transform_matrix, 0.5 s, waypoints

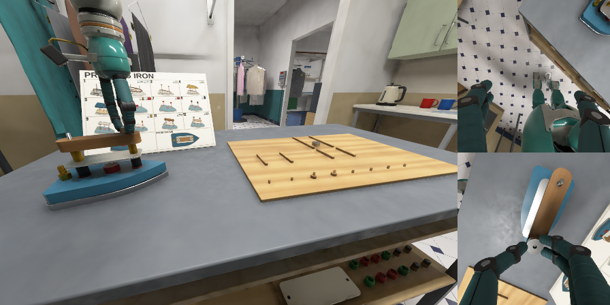R 533 -190 141, 0 1 -100, 99 -11 0, 18, tips 0 -18 145, 12 16 146, -12 18 146. L 338 155 307, 0 0 -100, 0 -100 0, 126, tips 0 75 145, 12 -74 147, -12 -74 147. Base. Head -52 23. Camera 165 -73 212, 57 -72 -39, -78 -62 0
right matrix: 0.113 0.994 -0.003 0.533 0.993 -0.113 0.014 -0.190 0.013 -0.005 -1.000 0.141; gripper: 0.018; thumb: 0.000 -0.018 0.145; index: 0.012 0.016 0.146; middle: -0.012 0.018 0.146
left matrix: 1.000 0.000 -0.003 0.338 0.000 -1.000 -0.004 0.155 -0.003 0.004 -1.000 0.307; gripper: 0.126; thumb: 0.000 0.075 0.145; index: 0.012 -0.074 0.147; middle: -0.012 -0.074 0.147
base: 0.000 0.000 0.000
head: -0.901 0.401

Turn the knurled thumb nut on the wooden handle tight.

right matrix: 0.245 0.969 -0.001 0.533 0.969 -0.245 0.014 -0.189 0.014 -0.005 -1.000 0.144; gripper: 0.028; thumb: 0.000 -0.023 0.145; index: 0.012 0.022 0.146; middle: -0.012 0.024 0.146
left matrix: 1.000 0.000 -0.002 0.338 0.000 -1.000 -0.004 0.155 -0.002 0.004 -1.000 0.308
head: -0.899 0.400
